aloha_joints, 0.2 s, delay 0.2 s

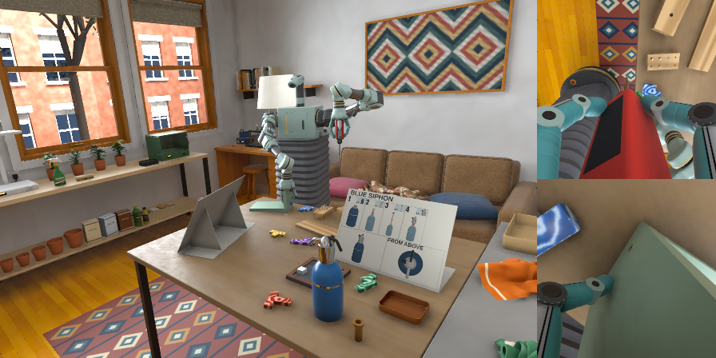R joints 79 -17 -123 41 -96 79 -66, 512 99 42, -4 -6 -100, 18 -98 5, 8, tips 0 -22 144, 3 5 145, -5 5 142. L joints 129 63 -110 101 -116 127 9, 418 392 420, 2 2 -100, 96 28 3, 38, tips 0 24 145, 21 -19 145, -28 -7 145. Torso joints 409. Base. Camera 2261 911 705, -85 -45 -26, -45 89 -7
[2.251, 1.092, -1.923, 1.768, -2.030, 2.212, 0.152, 0.27, 0.000, 0.024, 0.145, 0.021, -0.019, 0.145, -0.028, -0.007, 0.145, 1.373, -0.301, -2.144, 0.712, -1.678, 1.382, -1.144, 0.05, 0.000, -0.022, 0.144, 0.003, 0.005, 0.145, -0.005, 0.005, 0.142, 0.409, 0.000, 0.000, 0.000]

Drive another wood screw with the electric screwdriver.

[2.254, 1.091, -1.922, 1.770, -2.030, 2.216, 0.152, 0.17, 0.000, -0.013, 0.119, -0.022, 0.011, 0.104, 0.022, 0.013, 0.103, 1.379, -0.294, -2.144, 0.730, -1.680, 1.376, -1.132, 0.32, 0.000, 0.019, 0.116, -0.036, -0.021, 0.090, 0.028, -0.017, 0.100, 0.409, 0.000, 0.000, 0.000]
